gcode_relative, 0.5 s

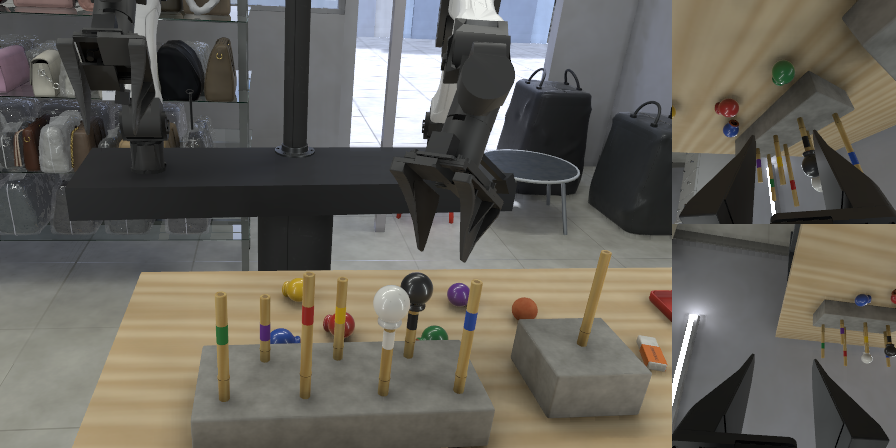R 379 -300 1030, 80 0 -60, 1 100 0, 58. L 584 117 933, 46 -40 -79, 77 63 12, 58. Camera 1199 -141 1252, -89 18 -41, 17 98 5

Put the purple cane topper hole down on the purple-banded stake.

T2 G91 G1 X-36.7 Y33.0 Z-23.3 A10.6 B11.6 C-11.0 S57.7
